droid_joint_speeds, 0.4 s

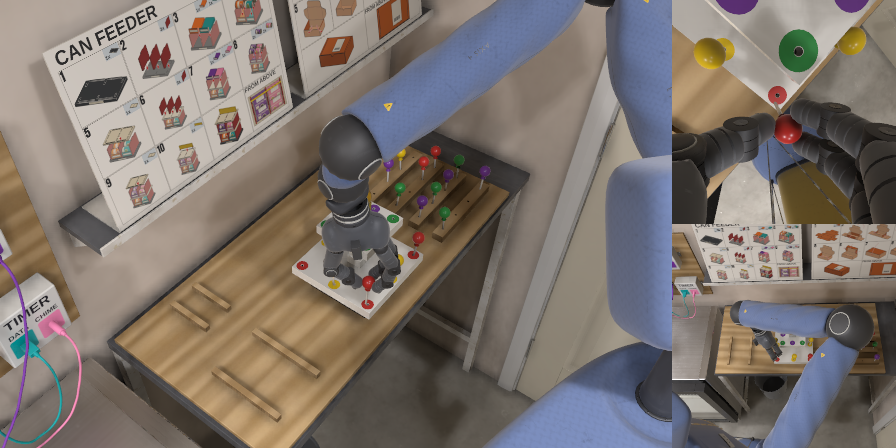R joints 124 8 -113 119 -70 24 -53, 572 47 167, 1 -19 -98, -36 -92 17, 12, tips 0 -18 176, 15 14 177, -15 18 178. Torso joints 680. Base. Camera -127 400 1091, 65 -27 -71, -38 -93 1

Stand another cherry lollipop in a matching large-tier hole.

[0.00, 0.00, 0.00, 0.00, 0.00, 0.00, -0.01, 1.00, 0.000, 0.000, 0.000, 0.000, 0.000, 0.000, 0.000, 0.000, 0.000, 0.000, 0.000, 0.000, 0.000]
